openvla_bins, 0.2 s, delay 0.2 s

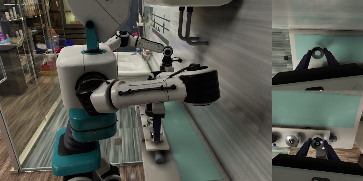R 89 190 878, 1 91 41, -2 41 -91, 57. L 205 -15 1358, 1 91 42, 24 40 -88, 57. Base. Camera 614, -1 -91 -41

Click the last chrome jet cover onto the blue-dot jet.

128 134 131 128 128 128 94 113 132 92 128 128 128 93 128 128 128
